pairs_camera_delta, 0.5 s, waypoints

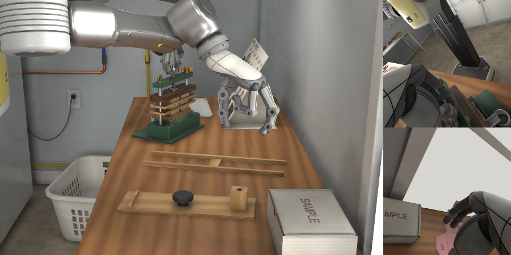R 105 -7 1123, 0 95 30, 87 15 -47, 66, tips 12 10 134, 26 92 136, 7 92 135, -11 44 71. L -64 -199 1959, 1 95 31, 59 -25 77, 20, tips 16 -32 133, 26 -67 135, 5 -70 135, -11 -46 60. Base. Camera 639, 0 -95 -31

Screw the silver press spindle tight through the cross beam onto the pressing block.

R: position x=+0 y=+0 z=+0 rotation rx=+0.0 ry=+0.0 rz=+0.0 grip=+1 thumb thumb_x=+0 thumb_y=+0 thumb_z=+0 middle middle_x=+0 middle_y=+0 middle_z=+0 ring ring_x=+0 ring_y=+0 ring_z=+0 | L: position x=+2 y=+0 z=-1 rotation rx=+0.3 ry=+8.8 rz=+3.4 grip=-15 thumb thumb_x=-1 thumb_y=-29 thumb_z=-11 index index_x=-3 index_y=+17 index_z=-6 middle middle_x=+1 middle_y=+18 middle_z=-7 ring ring_x=+0 ring_y=+0 ring_z=+0 | base forward=+0 left=+0 turn_left=+0.0
